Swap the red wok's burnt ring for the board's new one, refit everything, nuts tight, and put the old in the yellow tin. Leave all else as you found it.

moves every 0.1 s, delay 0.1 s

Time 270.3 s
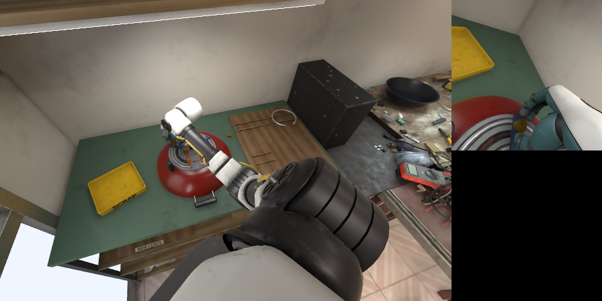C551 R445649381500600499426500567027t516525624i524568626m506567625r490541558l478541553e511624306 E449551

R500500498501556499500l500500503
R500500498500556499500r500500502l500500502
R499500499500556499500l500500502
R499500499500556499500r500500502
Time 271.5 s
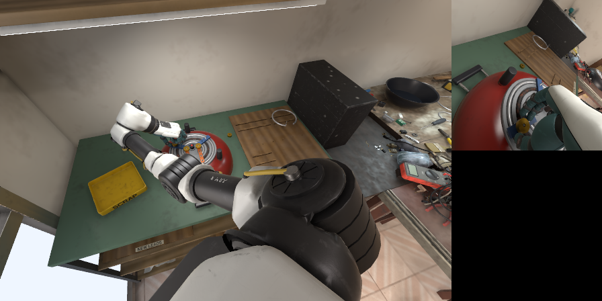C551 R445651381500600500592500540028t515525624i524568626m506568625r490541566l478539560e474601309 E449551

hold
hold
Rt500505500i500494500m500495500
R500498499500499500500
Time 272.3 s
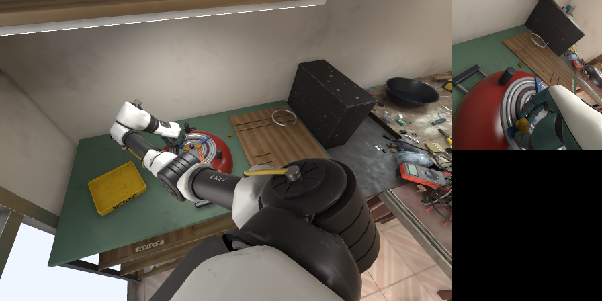C551 R445651381500600499592500540020t515527625i524561625m507562626r490541566l478539560e474601309 E449551

R500498498501492500500t501516495i498493498m499495497
R500498498501485500500r500500497l501500497
R501498498500470500500t501515496i499491498m500493498r500500497l501501497
R501498498500455500500t501516495i499490497m500492497
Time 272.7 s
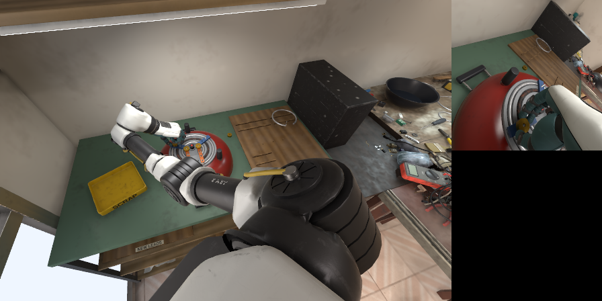C551 R445651381500600500584500554017t516530624i523561626m506562625r490541562l479539556e478608305 E449551

R501498498500447500500r500500497l500500498
R501498499500446500500t500517495r499500497l500500498
R501499499500445500500l500500498
R501498499500445500500
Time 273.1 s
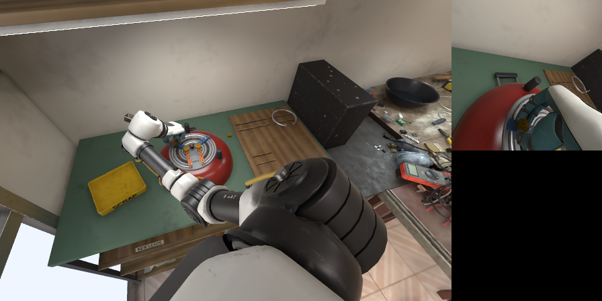C551 R445651381500600499527501596016t516530624i524560626m506562625r490540559l479540553e492621298 E449551

R501498499500445500500m500493497r500501498l500501499
R501498499500445501500
R501498499500445501500
R501498499500445501500r500501499l500501499
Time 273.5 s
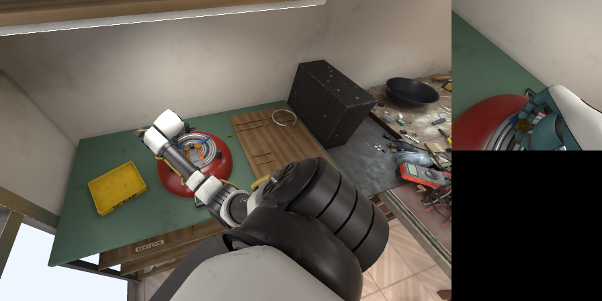C551 R445651381501600500453501588016t516530624i524560626m507562625r490541557l478541552e508625303 E449551

R501498499500445500500
R501498499500445500500
R501499499499445500500
R501498500499446501500
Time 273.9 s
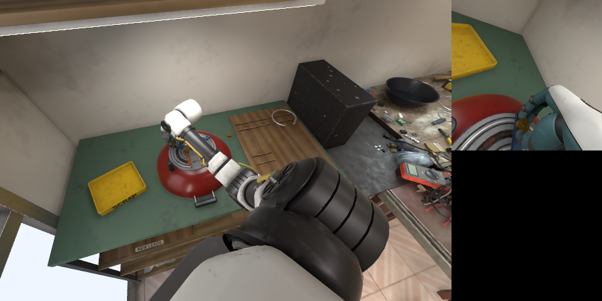C551 R444651381501600501405501531016t515530624i524560626m507562625r490542556l478541551e516618316 E449551

R501498500499445501500
R501498500499447500500
R500498500499454500500
R500498500499464500500
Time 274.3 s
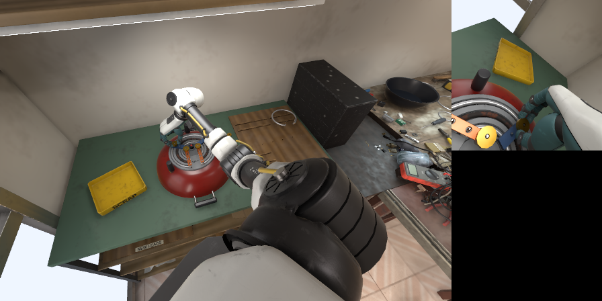C551 R444651381500600501409501458016t515530624i524561626m507562625r490542556l478541551e504605327 E449551

R500498499499478500500
hold
hold
hold
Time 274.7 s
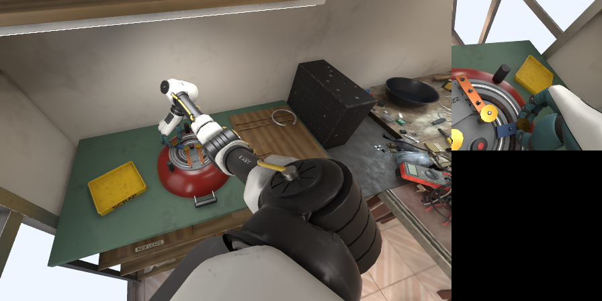C551 R445651381500600500423500436016t516530624i524561626m507562625r490542556l478541551e499600330 E449551

R500497499500504500500t500508498i499495499m500496499r500501500
R500496499500510500500t501500500i500499500m500499500r500500499
R500496500500524500500t500498500i500502500m500502500r500499500
R501496499499537500500t500496500i500504500m500504500r500499500
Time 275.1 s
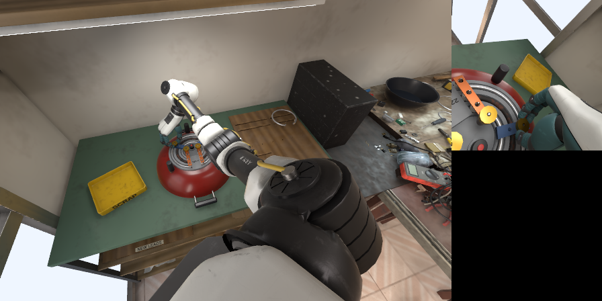C551 R445650381500600501418500443019t516529624i525561626m507563625r490542556l478541551e503604328 E449551

R501496498500546500500t500496500i500504500m500505500
R501496498500551500500t500498500m500503500r500501500
R499495498500555500500
R499496498500556501500i499503500r500499504l501498502
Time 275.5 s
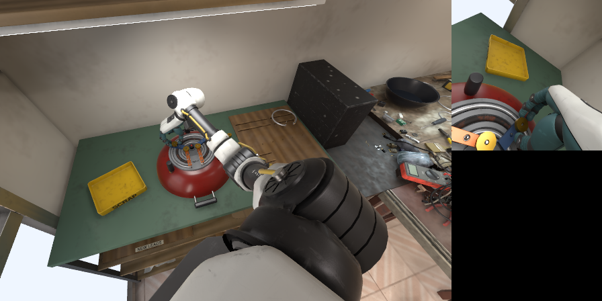C551 R445650381501600500400501505027t516525624i525566626m507568625r490542556l478541551e516616318 E449551

R498497498500556501500i499503499r500499503l501498505
R499498498500556500500t499500500i499502499r500499507l500499504
R499498499500556499500m499501500l500499503
R500499499500556499500r500500504l500500502
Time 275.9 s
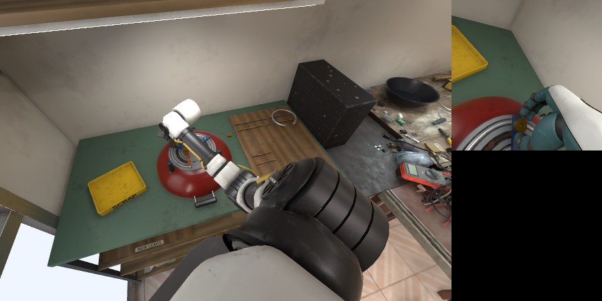C551 R445649381500600499432500573028t515525624i524569625m507568625r490540562l478540555e509624304 E449551

R499499498500557499500
R499500498500556499500r500500502l500500502
R499501498500556499500
R499501499500556499500l500500502
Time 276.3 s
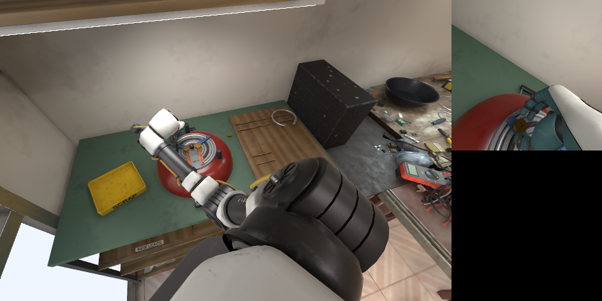C551 R445649381499600499504501600028t515525624i524569625m506569625r490540565l478539558e493622298 E449551

R499500499500556499500
R499500499500557499500
R500500498500552499500l501500501
R500499498500543499500
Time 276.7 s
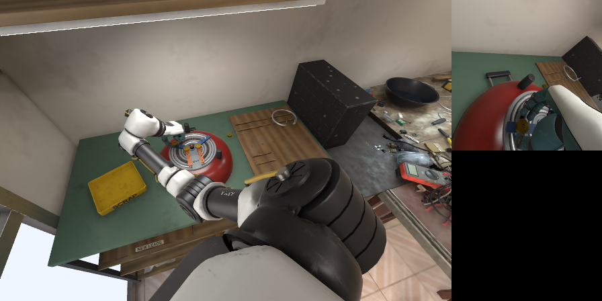C551 R445650381499600500573500568028t515525624i524569625m506569625r490540566l478539559e478609305 E449551

R501499498500530499500
hold
R501498498500504500500
hold
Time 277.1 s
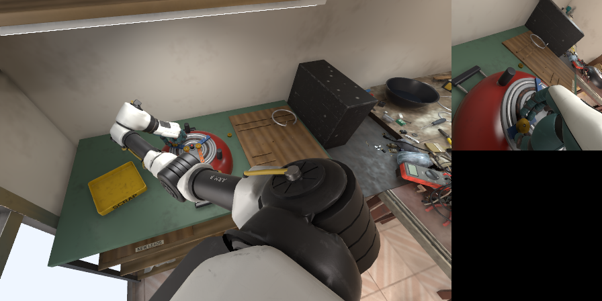C551 R445651381500600500592499539028t515525624i524569625m506569625r490540566l479539560e474601309 E449551

hold
Rt500505500i500495500m500495500
Ri500491500
R500498498500499500500t500505500i500496500m500495500
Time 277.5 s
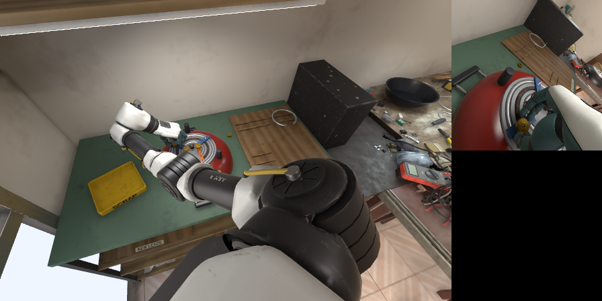C551 R445651381500600500592500539023t515528624i524566625m506566625r490540566l479539560e473601309 E449551

Rt500499500i500495500m500495500
R501499498500498500500t501504499i500499499m500498499
R500499499500497500500t501511497i499495499m500496498r500500498l500500498
R500498498500492500500t501518495i499494498m500494497r500500497
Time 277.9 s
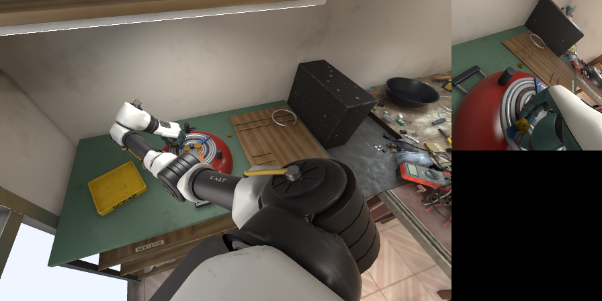C551 R445651381500600500591500541019t515528624i524562625m506562625r490540566l479539560e474602309 E449551

R500498498500485500500t501517495i499493498l501500497
R501498499500470501500t501517495i499492497m500492497r500500497
R501498499500455501500r499500497l501500497
R501498499500447500500
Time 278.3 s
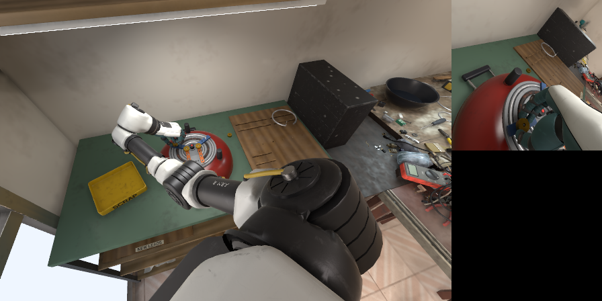C551 R445651381500600499575501566016t516531624i524561625m506562625r491540562l480539556e481612302 E449551

R501498499501445500500i498493498r500500497l500500498
R500498499501446500500m500493497l500500498
R500498499500445500500
R500498499500445500500t499517495r500501498l500501498
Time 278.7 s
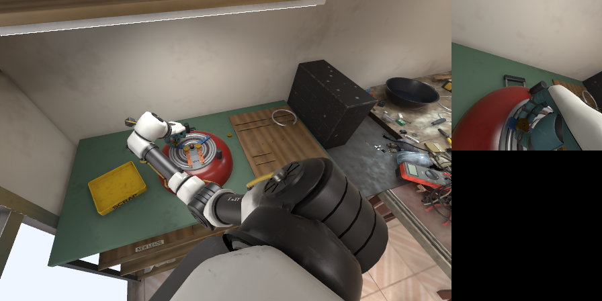C551 R445651381500600500508500600016t516531624i524561625m506562625r490540559l479539554e496623298 E449551

R501498499500445500500
R501498499500445500500
R500498499500445501500t499516495i499491497r499501499l500501499
R500498499500445501500
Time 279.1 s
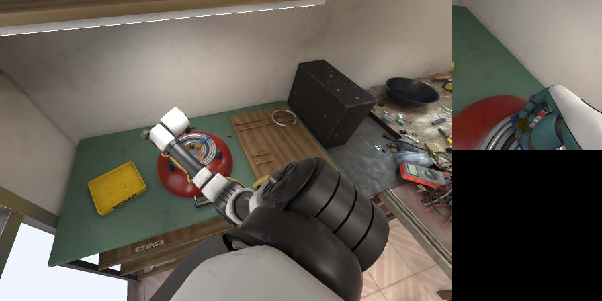C551 R445651381501600500437501578016t516531624i524562625m506562625r490541557l479540552e512624306 E449551

R500498499499445501500
R500498499499445500500i498492498r500501499l500501499
R500498499499446500500
R500498499499445500500
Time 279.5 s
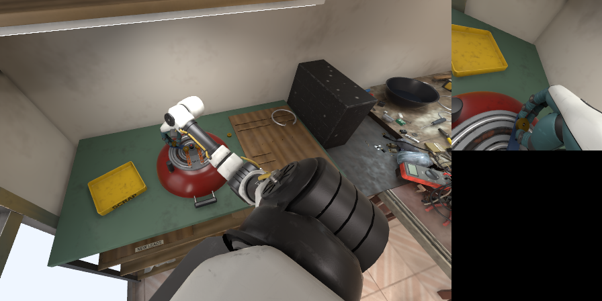C551 R444651381501600501401501512016t515531624i524561625m506563625r490542556l478542551e515615319 E449551

R501498499499447500500
R500498499499454500500
R500498499499463500500
R500498499499478500500
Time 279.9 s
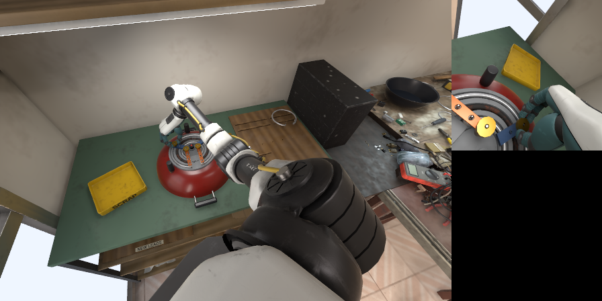C551 R445651381500600501416501446016t516531624i524561626m506562625r490542556l478542551e501602328 E449551

hold
hold
hold
R500497499499504500500t499508498i499496499m500496499
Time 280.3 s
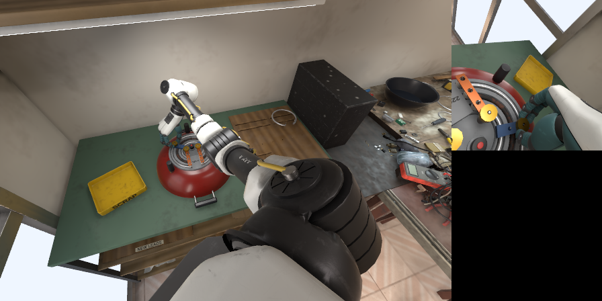C551 R445651381500600501423500436016t516531624i524562626m506563625r490542556l478542551e499600329 E449551

R500496499499510500500t501500500i500499500m500499500
R500496499500525500500t500498500i500502500m500502500
R501496498500538499500t500496500i500504500m500504500
R501495498500548500500t499496500i499506500m500506500r500499502l500499501
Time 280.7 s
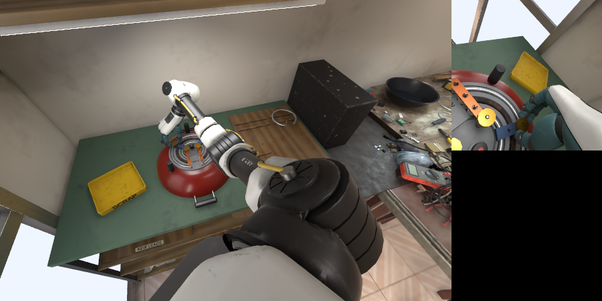C551 R445650381500600501411501455020t516528625i524564626m506564625r490542556l478542551e508608326 E449551

R500495498500552500500i499505499m500504500r500497503l501497503
R500496498500555501500i500502500r500499506l500499504
R499496497500556501500r500499504l500499503
R499497498500556501500i500499500r500500503l501499505
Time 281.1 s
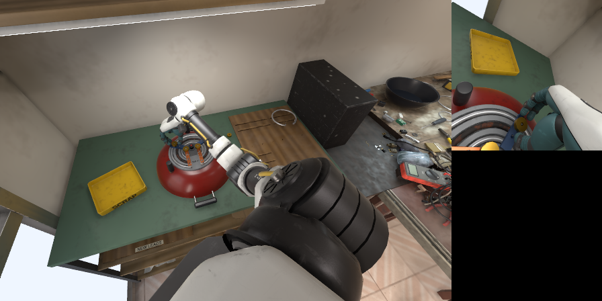C551 R445649381500600500403500526029t515525625i524569626m506569625r490540561l478540554e516619314 E449551

R498497499500556500500r500500502
R499498499500556499500r500500502l501500504
R499499498500556499500r500500502l500500502
R500500498500557499500r500500502
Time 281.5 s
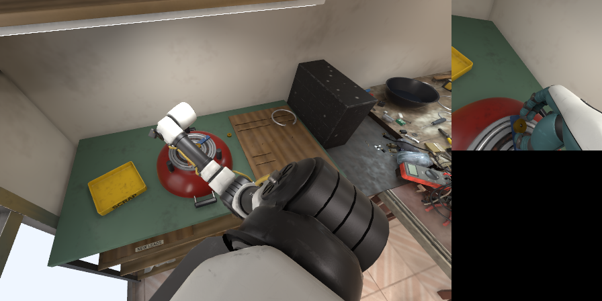C551 R445649381500600499449500586028t515525625i524568625m506569625r490540564l479539559e505625301 E449551

R499500499500557499500r500500502
R499501499500556499500
R499501499500556499500
R499501498500557499500
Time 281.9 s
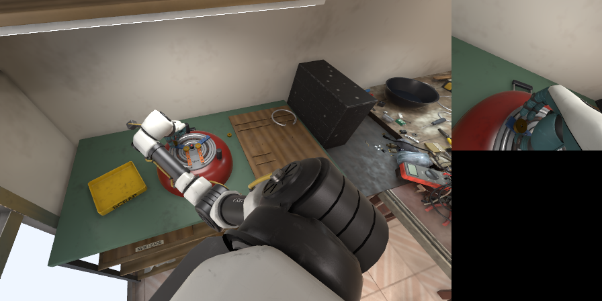C551 R445649381499600500525500597028t515525625i524568625m506569625r490540566l479539560e489619299 E449551

R499500498499556499500
R500499498499551499500
R501499499500542499500
R501499498500528499500
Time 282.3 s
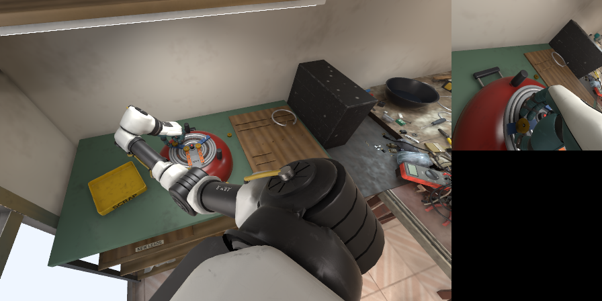C551 R445650381500600500584501555028t515525625i524568625m506569625r490540566l479539560e476605307 E449551

R501498498500513500500
hold
hold
hold
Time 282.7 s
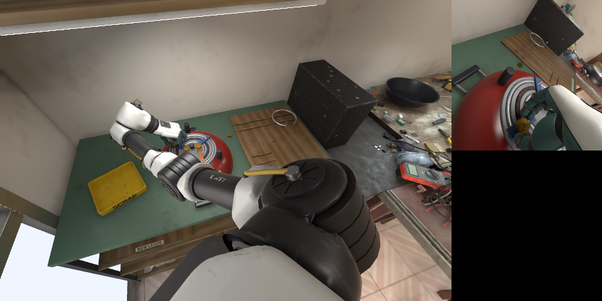C551 R445650381500600500592500539028t515525625i524568625m506569625r490540566l479539560e474601309 E449551

Rt500506500i500495500m500495500
R500498499500499500500
Rt500506500i500495500m500495500
Rt500500499i500495500m500495500
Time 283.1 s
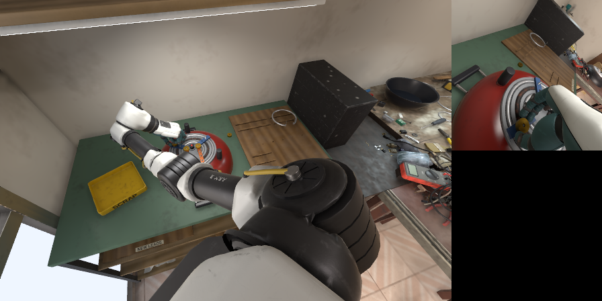C551 R445650381500600500592500540020t515529625i524564626m506564625r490540566l479539560e474601309 E449551

R501498498500498500500t500505498i500498499m500499499
R500498499500497500500t501512497i499495498m500497498r500501498l500501498
R500498498500492500500t502519494i499493497m500495497r500500497l501500497
R500498498501485500500m500494498r500500497l501501497
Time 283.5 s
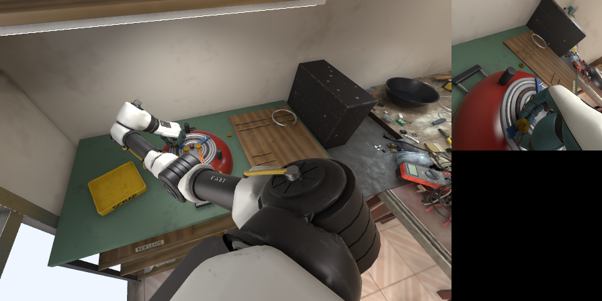C551 R445651381500600499590501543017t515530624i524562625m506563625r490541565l478539558e474603308 E449551

R501498499501470500500i499492498r500500497l501501497
R501498499500455500500t501516495m499493497r500500497
R501498499500447500500r500500497l500500498
R501498499500445500500t500516495r500500497l500500498
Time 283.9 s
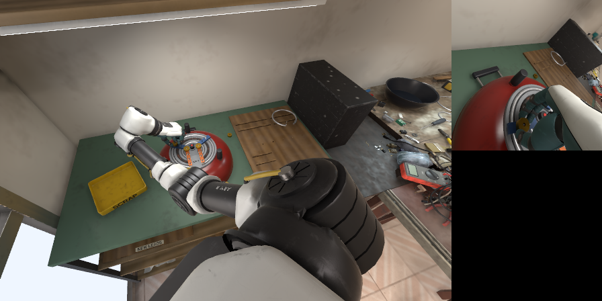C551 R445651381500600499561501579016t516531624i524562625m506562625r490540561l479540555e485616301 E449551

R501498499501445500500
R501498499501445500500r500501498l500501498
R501498499500445500500
R500498500500445500500
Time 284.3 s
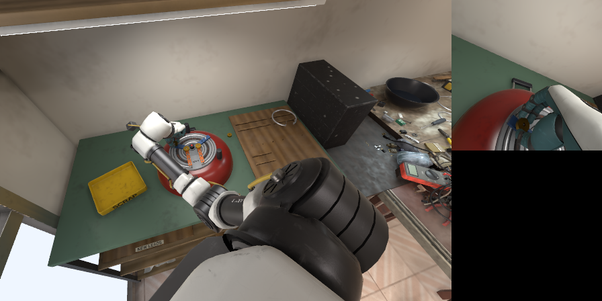C551 R445651381501600500489500599016t517531624i524562625m505562624r490541558l479541552e500624299 E449551

R500498500500445501500t499516495i498492497m501495498r499501498l500501499
R500498499500445501500
R500498499499445501500
R500498499499445500500
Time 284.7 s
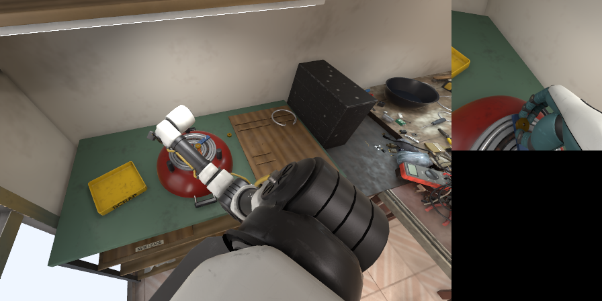C551 R445651381501600501423500564016t516531624i524562625m506562624r490542556l478542551e514622309 E449551

R500498499499445500500
R500498499499445501500
R500498499499445501500
R500498499499446501500
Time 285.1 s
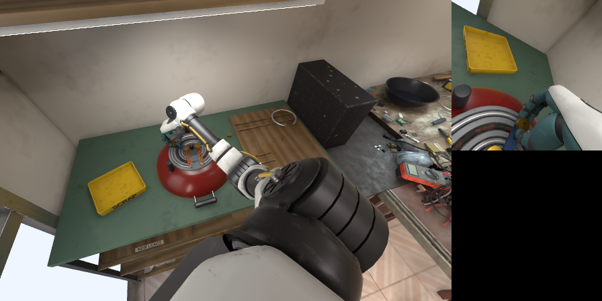C551 R445651381501600501400501493016t516531624i524562625m506562625r490542556l478542551e512612322 E449551

R500498499499454500500
R500497499499463500500t498515496r500501500
R500497498499479500500
R500498498499491500500
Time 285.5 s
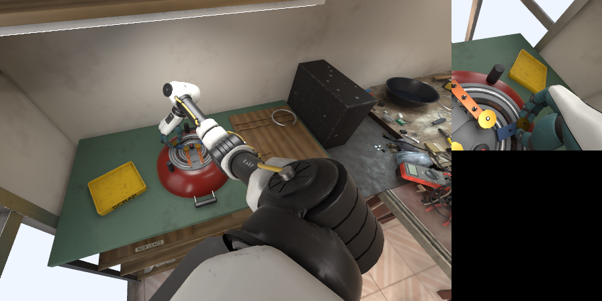C551 R445650381500600501421500439016t516532624i524563625m506563625r490542556l478542551e500600329 E449551

hold
hold
hold
R500497499500504500500t499508498i499496499m500496499
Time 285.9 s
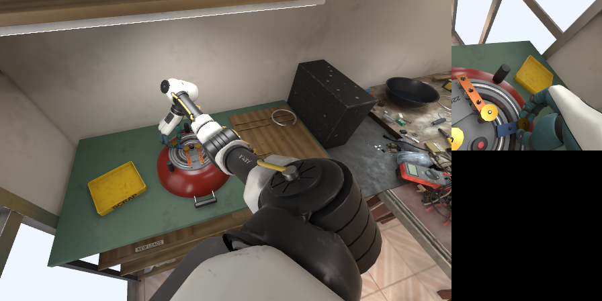C551 R445650381500600500423500436016t515532624i524562625m506563625r490542556l478542551e498600330 E449551

R500496499500510500500t501500500i500500501m500499500
R500496499500524500500t500498500i500502500m500502500
R500496498500538500500t500496500i500504500m500504500
R501496498500548500500i500504499m500505500
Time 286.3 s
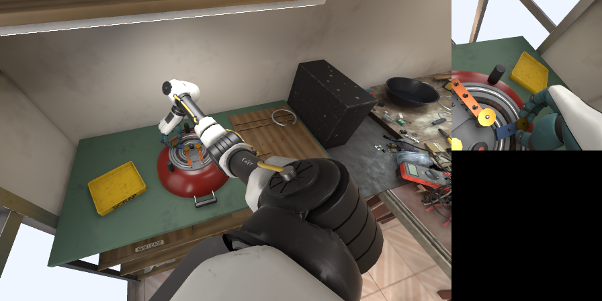C551 R445650381500600500411500455020t515529625i524565626m506564625r490542556l478542551e508607326 E449551

R500496497500552500500t500498500i500502500m500502500
R500496497500555500500t500498500i500501500m500501500r500498502l500499501
R499496497500556500500r500499504l501498505
R499497499501556500500l500499503
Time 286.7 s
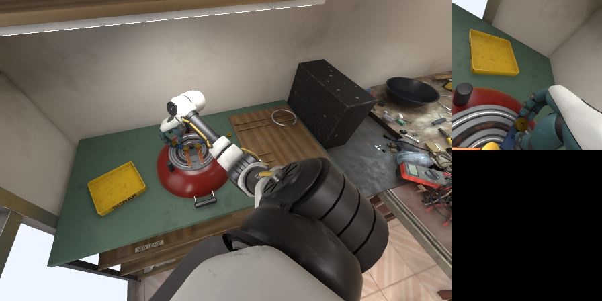C551 R445649381501600500404501526026t515526625i524568625m506568625r490541557l478541552e516619314 E449551

R499498499501556500500r500499506l501499505
R499499499500556500500l500499504
R500499499500556500500r500499505l501499503
R500500499500556499500r500500502l500500502
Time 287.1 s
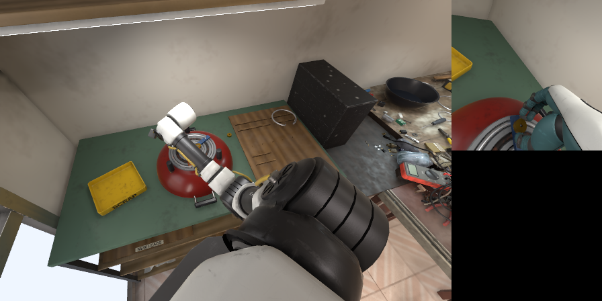C551 R445649381499600499450500586027t515526625i524568625m507568625r490540564l478539558e505625301 E449551

R499500499500556499500r500500501
R499501498500556498500m500501500l500500501
R499501498500556498500
R499501498500557499500
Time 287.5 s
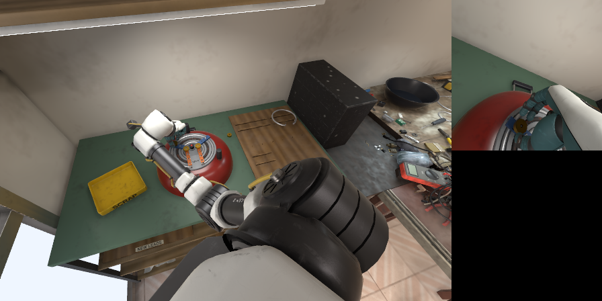C551 R445649381499600500525500597027t515526625i524568625m507568625r490540566l478539560e489619299 E449551

R499500498500556499500
R500499498499550499500
R501499498500542499500
R501499499500528500500
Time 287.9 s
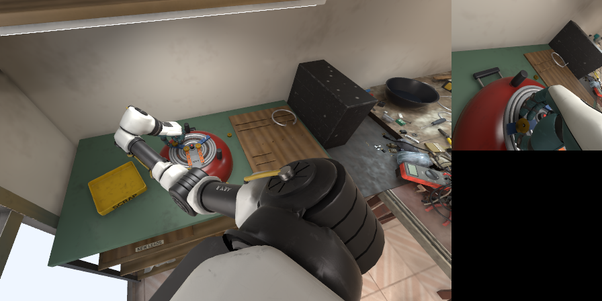C551 R445650381500600500583500555028t515526625i524568625m507569625r490540566l478539560e476605307 E449551

R501498498500514500500
hold
hold
hold
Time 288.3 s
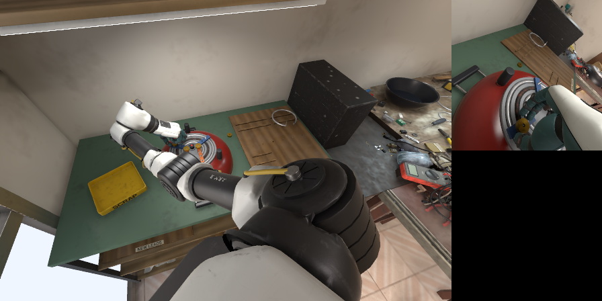C551 R445650381500600500592500539028t515526625i524568625m507569625r490540566l478539560e474601309 E449551

R500498499500499500500t500506500i499495500m500495500
R500499499
R500499499500499500500t500506500i500494500m500495500
R500498499500499500500t500500499i500495500m500495500
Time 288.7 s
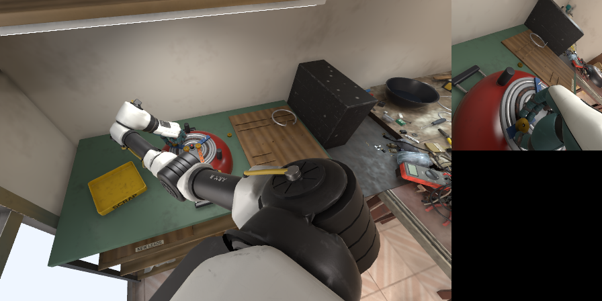C551 R445650381500600500592500539020t515528625i523564626m507564625r490540566l478539560e474601309 E449551

R501498499500498500500t501505499i500498500m500499500
R501498499500497500500t501512497i499496498m500497498r500501499l501500498
R500498498500492500500t502519495i499494497m499495497r500500497
R500498498501485500500t502520494i499492497m499494497r500500497l501500497
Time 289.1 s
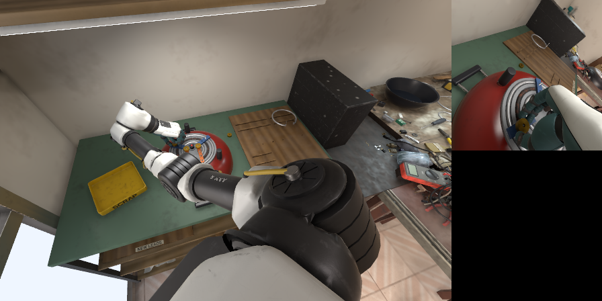C551 R445650381500600499590500543018t515529625i524562625m507562625r490540565l479539559e474603308 E449551

R501498499501470500500i499491497r500500497
R501498499500455500500r500500497l500500498
R501498499500447500500m500494498r500500497l500500498
R501498499500445500500r500500497l500500498
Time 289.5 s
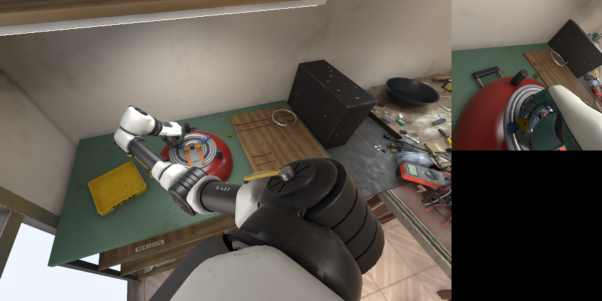C551 R445650381500600499561501579016t516531624i524562625m505562624r490540561l479539556e485616300 E449551

R501498499501445500500r500501497l501501498
R501498500501445500500
R501498500500445501500t499517494r500501498l500501498
R501498500500445501500
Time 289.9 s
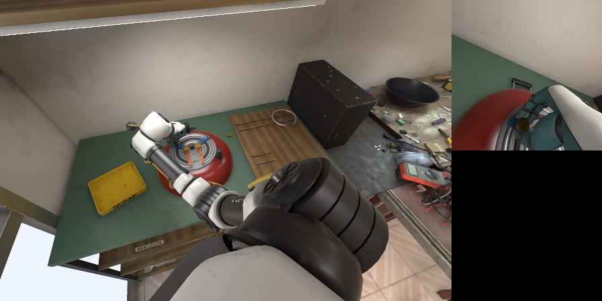C551 R445651381501600500490501599016t517531624i525562625m505561624r490541558l479540553e500624299 E449551

R500498499500445501500
R500498499500444500500t498517495r499501499l500501499
R500498499500444500500
R500498499500445501500
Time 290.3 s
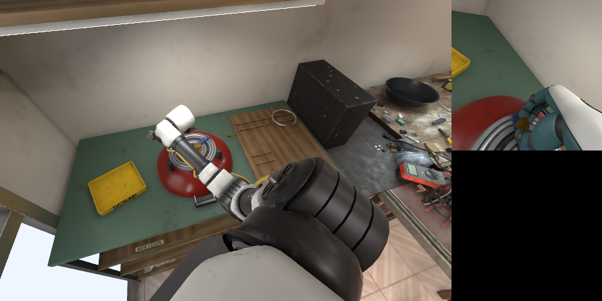C551 R445650381501600500423501564015t517532624i525562625m505562625r490541557l478541552e514622309 E449551

R500498499499446501500i497490497r500502499
R500498500499446501500
R500498500499445500500
R500498500499446500500
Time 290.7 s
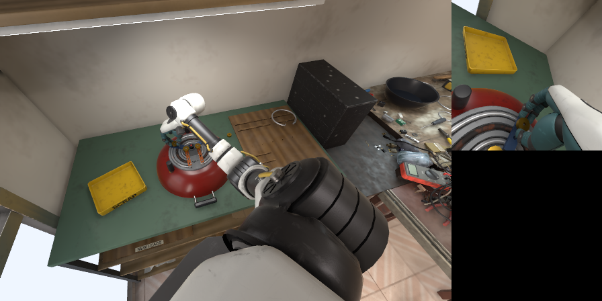C551 R445650381501600501400501494016t516532624i524563625m505562625r490543556l478542551e512612323 E449551

R499498499499453501500t497516495
R499498499499463501500
R500498499499478500500
hold
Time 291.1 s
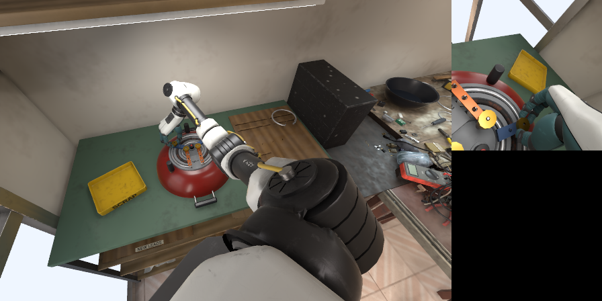C551 R445650381500600501421500439016t515532624i524563625m505562625r490543556l478542551e499600329 E449551

R500498498
hold
hold
R499497499500504500500t499508498i499495499m501497499
